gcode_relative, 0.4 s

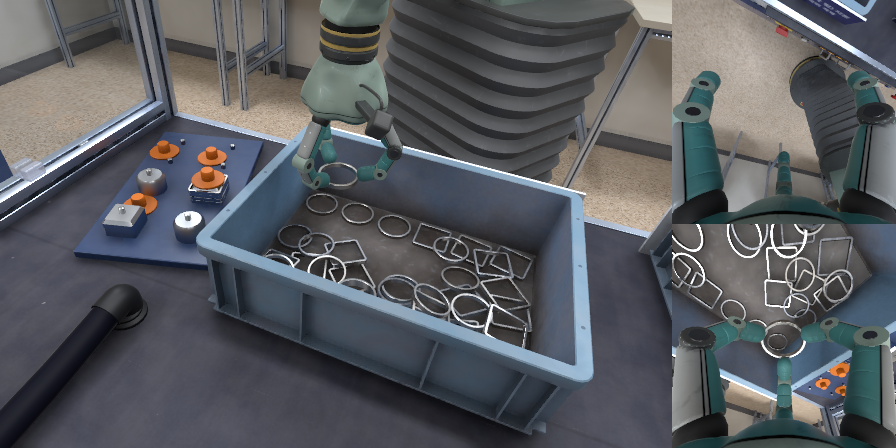R 235 -546 136, 0 0 -100, -69 -72 0, 44, tips 0 -31 133, 26 14 133, -25 15 132. L 481 108 377, 0 0 -100, 0 -100 0, 142, tips 0 82 147, 71 -41 147, -71 -41 147. Base. Camera 596 -815 443, -60 46 -65, 55 83 7

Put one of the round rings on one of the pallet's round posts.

T1 G91 G1 X-22.4 Y-30.2 Z19.5 A0.1 B0.1 C0.6 S29.2
